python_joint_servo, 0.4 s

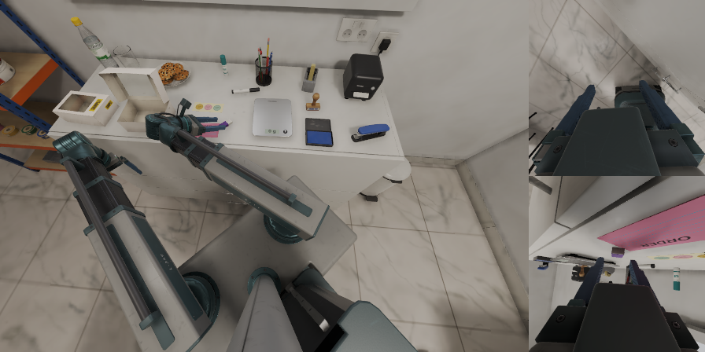R joints -17 46 46 -56 -103 -81, 526 -226 884, 2 -84 -54, 100 2 0, 46. L joints 3 94 74 0 -90 0, 619 197 775, 0 0 -100, 4 -100 0, 80. Torso joints 524. Camera 9 -39 1453, 33 -28 -90, -64 -76 0
right.servo_j([-0.297, 0.046, 0.046, -0.981, -1.800, -1.419])
right.gripper.move(0.046)
left.servo_j([0.046, 0.094, 0.074, -0.002, -1.569, -0.004])
left.gripper.move(0.080)
torso.move(0.524)

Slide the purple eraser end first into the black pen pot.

right.servo_j([-0.268, 0.044, 0.044, -0.891, -1.764, -1.420])
right.gripper.move(0.036)
